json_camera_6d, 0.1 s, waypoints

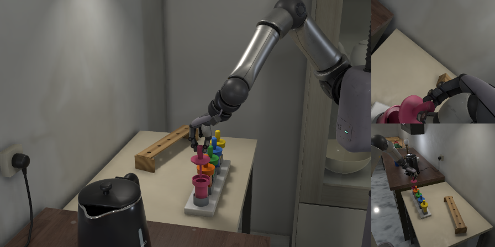R 43 69 1148, 2 94 34, -79 -20 58, 11, tips 14 28 105, 20 52 106, 6 51 106, -8 36 47. Base. Camera 658, -2 -94 -34
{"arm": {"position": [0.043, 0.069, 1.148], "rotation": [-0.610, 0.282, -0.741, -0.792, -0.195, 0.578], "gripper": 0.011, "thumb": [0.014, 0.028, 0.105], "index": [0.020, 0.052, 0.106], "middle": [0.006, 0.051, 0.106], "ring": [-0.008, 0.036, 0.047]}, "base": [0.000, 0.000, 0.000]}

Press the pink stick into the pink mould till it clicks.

{"arm": {"position": [0.043, 0.078, 1.151], "rotation": [-0.610, 0.282, -0.741, -0.792, -0.195, 0.578], "gripper": 0.000, "thumb": [0.013, 0.037, 0.102], "index": [0.019, 0.048, 0.104], "middle": [0.005, 0.046, 0.104], "ring": [-0.008, 0.035, 0.048]}, "base": [0.000, 0.000, 0.000]}
